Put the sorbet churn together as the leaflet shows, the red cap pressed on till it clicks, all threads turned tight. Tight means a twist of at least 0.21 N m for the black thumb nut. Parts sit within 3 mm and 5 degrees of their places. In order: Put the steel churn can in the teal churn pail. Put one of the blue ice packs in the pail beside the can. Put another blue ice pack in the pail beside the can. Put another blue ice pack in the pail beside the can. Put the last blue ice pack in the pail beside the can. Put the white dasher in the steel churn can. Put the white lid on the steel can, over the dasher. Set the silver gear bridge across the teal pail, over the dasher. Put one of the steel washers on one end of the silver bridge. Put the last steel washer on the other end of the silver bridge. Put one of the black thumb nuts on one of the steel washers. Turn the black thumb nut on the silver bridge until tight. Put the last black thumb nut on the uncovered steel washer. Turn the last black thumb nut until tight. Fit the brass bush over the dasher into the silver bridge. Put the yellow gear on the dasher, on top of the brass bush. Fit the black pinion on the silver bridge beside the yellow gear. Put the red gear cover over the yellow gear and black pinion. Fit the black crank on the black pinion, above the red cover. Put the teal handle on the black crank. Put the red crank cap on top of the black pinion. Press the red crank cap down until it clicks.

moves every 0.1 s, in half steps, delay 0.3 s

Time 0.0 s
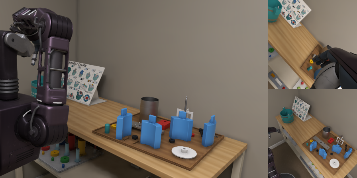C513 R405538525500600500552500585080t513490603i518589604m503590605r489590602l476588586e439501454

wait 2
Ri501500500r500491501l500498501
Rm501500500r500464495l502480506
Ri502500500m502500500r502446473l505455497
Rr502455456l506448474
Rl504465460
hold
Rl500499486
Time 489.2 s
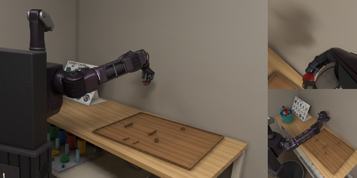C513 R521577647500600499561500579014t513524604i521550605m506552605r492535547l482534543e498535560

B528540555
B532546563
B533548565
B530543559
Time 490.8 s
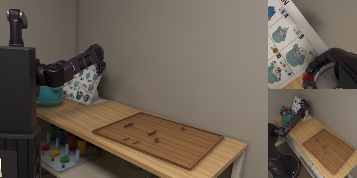C513 R443577704500600500534500594014t513524604i521550605m506552605r492536547l481535542e447536614

hold
R469492490500496500500
R436486482500492500500
R397476474502486500500
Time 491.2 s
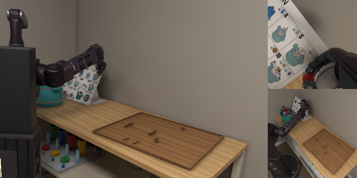C513 R444577703500600500534500594014t513524604i521550605m506552605r492536547l481535542e447536614

R372472469502482500500e487468495
R356468464502478500500e473464501
R351468461500478500500e462464505
R348468463500478500500e453470509
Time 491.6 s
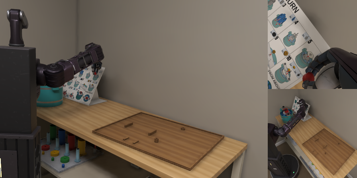C513 R430574700500600501528499596014t513524604i521550605m506552605r492536547l481535542e446531613

R348468463502478500500e445470512
R350468463502478500500e437472512
R350468463502478500500e430476513
R352470463500478500500e422480512
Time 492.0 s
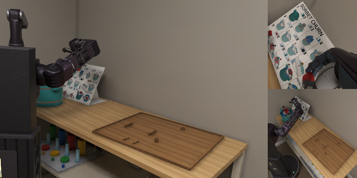C513 R401568693500600501513499599014t513524604i521550605m506552605r492536547l481535542e437525615

R360476465500478500500e423484510
R399500474500484500500e444496507
R438524482502490502500
R475528491
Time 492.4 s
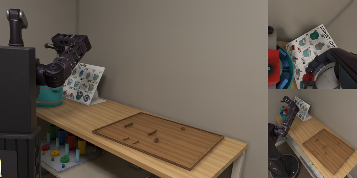C513 R373563687500600502498498600014t513524604i521550605m506552605r492536547l481535542e422520617

hold
R498502498
hold
hold
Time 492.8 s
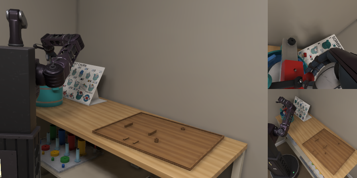C513 R362566684499600503492497600014t513524604i521550605m506552605r492536547l481535542e419521618

hold
hold
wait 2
R496508497501500496500
R495518495501500494500
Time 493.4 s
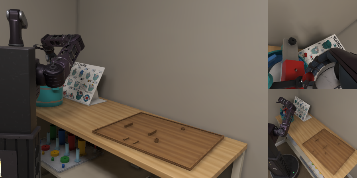C513 R362566684499600503492497600014t513524604i521550605m506552605r492536547l481535542e419521618

R495522495
R496518497t500516495m499492497
R498514498
R498510498
hold
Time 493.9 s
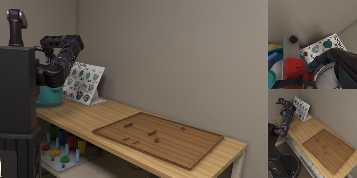C513 R361569684502600503492497600014t513524604i521550605m506552605r492536547l481535542e418523619

hold
Rt501512497i498494498m500493498
Rt500504499i499498499m500498499
Rt500499500i500501500m500501500
